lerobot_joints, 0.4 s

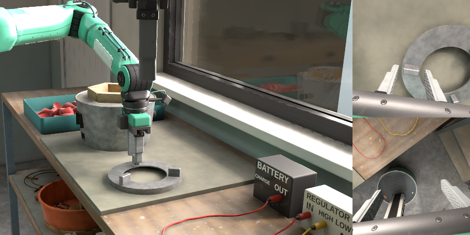R joints -22 136 38 107 -48 84 -141, 497 -294 399, 0 0 -100, 0 -100 0, 110. L joints 96 58 -114 121 82 -72 82, 476 277 53, 0 0 -100, 32 -95 0, 48. Torso joints 624. Base. Camera 488 -933 507, 8 96 -28, 100 -7 3
{"right_j1.pos": -22.2, "right_j2.pos": 136.4, "right_j3.pos": 38.0, "right_j4.pos": 107.1, "right_j5.pos": -47.7, "right_j6.pos": 83.9, "right_j7.pos": -140.8, "right_grip.pos": 100, "left_j1.pos": 95.8, "left_j2.pos": 58.3, "left_j3.pos": -113.9, "left_j4.pos": 120.8, "left_j5.pos": 82.4, "left_j6.pos": -72.2, "left_j7.pos": 82.0, "left_grip.pos": 43, "t1.pos": 624.3, "forward.pos": 0.0, "left.pos": 0.0, "turn_left.pos": 0.0}

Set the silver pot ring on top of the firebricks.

{"right_j1.pos": -22.2, "right_j2.pos": 136.4, "right_j3.pos": 38.0, "right_j4.pos": 107.1, "right_j5.pos": -47.7, "right_j6.pos": 83.9, "right_j7.pos": -140.8, "right_grip.pos": 100, "left_j1.pos": 94.7, "left_j2.pos": 58.1, "left_j3.pos": -114.3, "left_j4.pos": 120.4, "left_j5.pos": 81.2, "left_j6.pos": -71.2, "left_j7.pos": 82.1, "left_grip.pos": 43, "t1.pos": 624.3, "forward.pos": 0.0, "left.pos": 0.0, "turn_left.pos": 0.0}
